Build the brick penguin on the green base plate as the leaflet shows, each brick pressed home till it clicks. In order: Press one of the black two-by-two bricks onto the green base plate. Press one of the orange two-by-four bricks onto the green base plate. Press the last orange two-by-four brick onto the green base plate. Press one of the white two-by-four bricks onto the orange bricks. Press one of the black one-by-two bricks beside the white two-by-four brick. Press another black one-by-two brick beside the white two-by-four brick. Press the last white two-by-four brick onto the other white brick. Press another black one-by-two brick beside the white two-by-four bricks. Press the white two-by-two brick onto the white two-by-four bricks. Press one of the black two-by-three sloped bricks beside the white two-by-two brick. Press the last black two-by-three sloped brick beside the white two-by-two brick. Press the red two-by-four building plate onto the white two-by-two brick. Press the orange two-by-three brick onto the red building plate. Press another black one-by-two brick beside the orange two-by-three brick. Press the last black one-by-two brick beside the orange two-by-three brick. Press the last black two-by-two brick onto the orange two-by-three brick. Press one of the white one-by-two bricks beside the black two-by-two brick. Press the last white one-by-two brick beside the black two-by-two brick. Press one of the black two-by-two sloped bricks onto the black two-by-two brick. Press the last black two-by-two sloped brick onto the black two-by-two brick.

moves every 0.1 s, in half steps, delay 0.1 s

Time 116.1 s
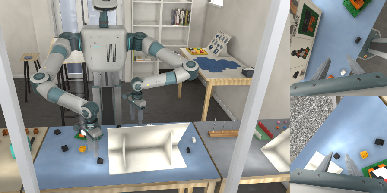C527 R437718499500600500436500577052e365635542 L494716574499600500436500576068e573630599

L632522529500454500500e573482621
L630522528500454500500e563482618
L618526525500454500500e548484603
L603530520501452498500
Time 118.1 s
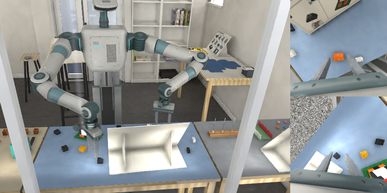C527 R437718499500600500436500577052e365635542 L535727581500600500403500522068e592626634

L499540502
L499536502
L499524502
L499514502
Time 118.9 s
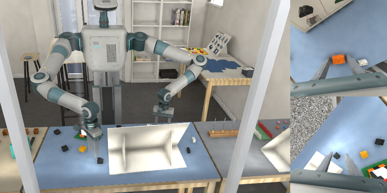C527 R437718499500600500436500577052e365635542 L535735581500600500402500522068e591630632

L497498501500500500460
L499498502500500500460
L499498502500500500490
L499494502500500500490
L497476501500498500490
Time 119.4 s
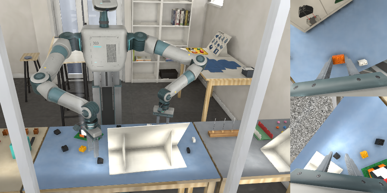C527 R437718499500600500436500577052e365635542 L535735581500600500402500522047e591630632

L493454501500494500500
L469434495500482500500e500478485
L442426491500472500500
L408436485501464498500
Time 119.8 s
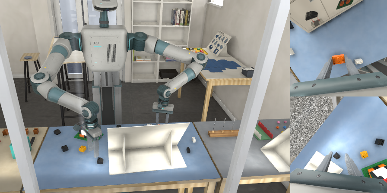C527 R437718499500600500436500577052e365635542 L532728581500600500401500515047e592628633

L386452481501462498500
L374464478500460500500
L369470478500460500500e438534390
L370472481499460502500e427532390
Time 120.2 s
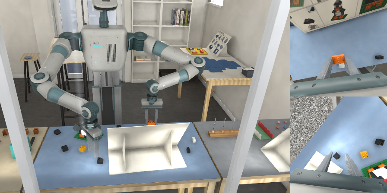C527 R437718499500600500436500577052e365635542 L513719577501600500400501492047e586630619

L369472478500460500500e421532389
L369472478499460502500e412530394
L369472478501462503500
L369472478499462502500
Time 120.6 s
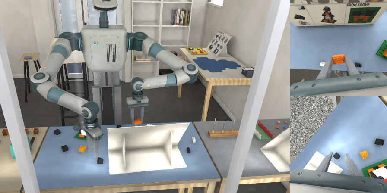C527 R437718499500600500436500577052e365635542 L490715573501600500405501467047e572636600

L369472478500460500500
L369474478500460500500
L369472478500460500500
L371472479499460502500e377518431
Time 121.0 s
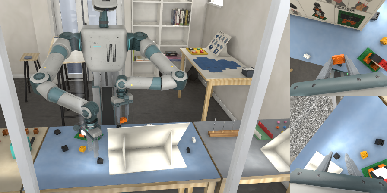C527 R437718499500600500436500577052e365635542 L467710569501600501416501446047e553642583

L371474479499460502500e379508437
L371478479499462502500e375510446
L369484478497462501500e369514454
L371492479497460501500e372516464
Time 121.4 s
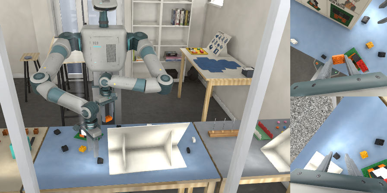C527 R437718499500600500436500577052e365635542 L444706565500600501432501427047e531644571

L376498479497460501500
L390508481499460502500
L410516486499462502500
L436522491499462502500
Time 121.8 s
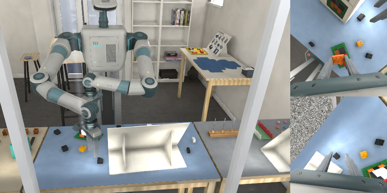C527 R437718499500600500436500577052e365635542 L423706561501600501452501412047e508647566

L460524495497462501500
L481516498497474501500
hold
L499500502
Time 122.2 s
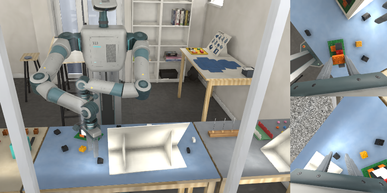C527 R437718499500600500436500577052e365635542 L416710559500600500470500405047e499652567

hold
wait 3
L505498502
hold
L505498502500498500500
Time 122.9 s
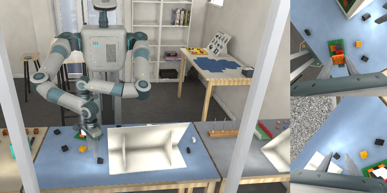C527 R437718499500600500436500577052e365635542 L416710560500600500470500405047e499652567

hold
hold
hold
L499502502500502500500
L498506504
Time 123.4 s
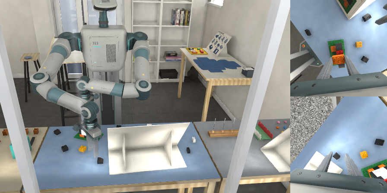C527 R437718499500600500436500577052e365635542 L416710560500600500471500404047e500652567

L498508504
L501508503
L501508503
L501506503
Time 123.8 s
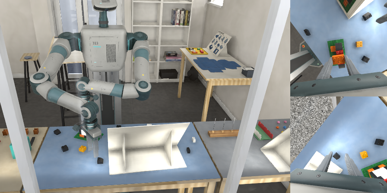C527 R437718499500600500436500577052e365635542 L416712560500600500470500405047e499653567

L499504502
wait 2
L501502498
L504502500
L505502502
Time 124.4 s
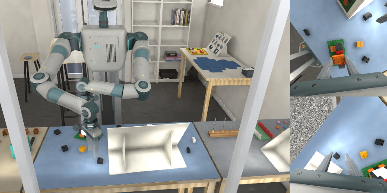C527 R437718499500600500436500577052e365635542 L416712560500600500470500405047e499653568

L504502506
L501504507
L502510505
L500516504
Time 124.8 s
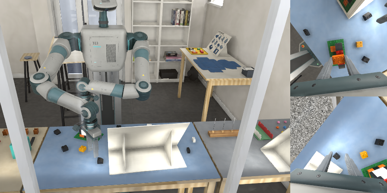C527 R437718499500600500436500577052e365635542 L416712560500600499470500405047e500653568

L501522503
L501522503
hold
hold
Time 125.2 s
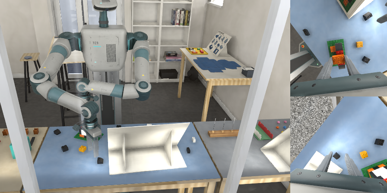C527 R437718499500600500436500577052e365635542 L416713560500600499470500405047e499654568

L501512503
L501504503e503496499
hold
L501502503
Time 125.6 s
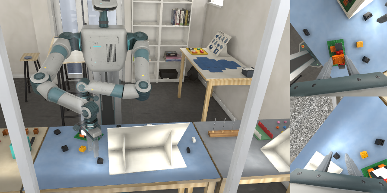C527 R437718499500600500436500577052e365636542 L416713560500600500470500405047e499653568

hold
hold
hold
L501502503500500500518
hold
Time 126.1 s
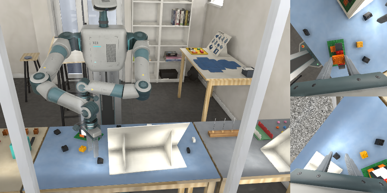C527 R437718499500600500436500577052e365635542 L416713560500600500470500405047e499653568

L501502503
hold
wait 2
L501484503502502501500
L501462503502506501500
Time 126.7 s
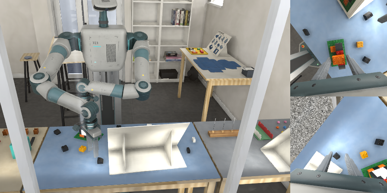C527 R437718499500600500436500577052e365635542 L416714560500600500470500405065e499653568

L518440508500514500500
L550432520500528500500
L586436533500538500500
L613450540500544500500
